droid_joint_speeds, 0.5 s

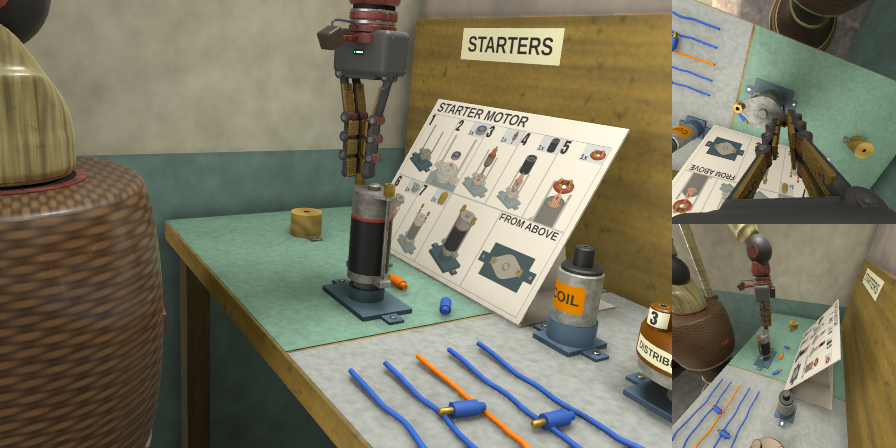R joints -1 -2 38 104 1 40 -22, 485 15 194, -1 1 -100, -39 92 1, 11. Torso joints 276. Camera 61 -741 347, 44 86 -27, 90 -44 6

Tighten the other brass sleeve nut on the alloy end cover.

[-0.01, 0.00, 0.00, 0.01, -0.02, -0.01, 2.10, 0.97, 0.000]
